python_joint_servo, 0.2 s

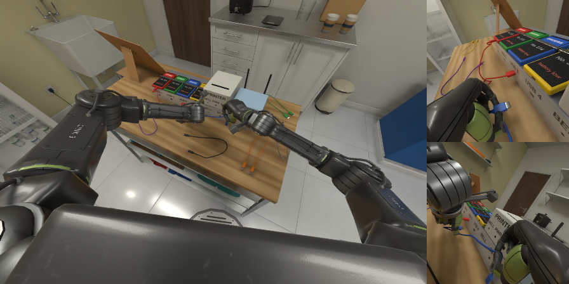R joints 49 31 -67 98 18 -33 51, 559 14 120, 33 41 -85, 76 42 50, 0, tips 18 36 106, 20 49 107, 7 45 63, -10 43 56, -22 42 51. L joints 78 25 -111 81 37 -80 154, 602 200 30, 40 -9 -91, -32 -94 -5, 3, tips 17 -33 107, 18 -58 108, 7 -46 63, -11 -43 56, -22 -42 51. Torso joints 468. Base. Head 7 57. Camera 94 9 603, 54 7 -84, 12 -99 0
right.servo_j([0.848, 0.536, -1.171, 1.718, 0.322, -0.572, 0.886])
right.gripper.move(0.000)
right.move_thumb(0.018, 0.036, 0.106)
right.move_index(0.020, 0.049, 0.107)
right.move_middle(0.007, 0.045, 0.063)
right.move_ring(-0.010, 0.043, 0.056)
right.move_little(-0.022, 0.042, 0.051)
left.servo_j([1.353, 0.439, -1.935, 1.412, 0.642, -1.400, 2.686])
left.gripper.move(0.003)
left.move_thumb(0.017, -0.033, 0.107)
left.move_index(0.018, -0.058, 0.108)
left.move_middle(0.007, -0.046, 0.063)
left.move_ring(-0.011, -0.043, 0.056)
left.move_little(-0.022, -0.042, 0.051)
torso.move(0.468)
base.move(0.000, 0.000, 0.000)
head.move(0.122, 0.991)

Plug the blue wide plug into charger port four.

right.servo_j([0.848, 0.535, -1.171, 1.718, 0.321, -0.573, 0.887])
right.move_thumb(0.019, 0.047, 0.101)
right.move_index(0.022, 0.039, 0.100)
right.move_little(-0.021, 0.041, 0.052)
left.servo_j([1.353, 0.441, -1.935, 1.412, 0.641, -1.398, 2.686])
left.gripper.move(0.000)
left.move_thumb(0.021, -0.055, 0.093)
left.move_index(0.023, -0.037, 0.093)
left.move_middle(0.007, -0.046, 0.062)
left.move_ring(-0.011, -0.043, 0.055)
left.move_little(-0.021, -0.041, 0.052)
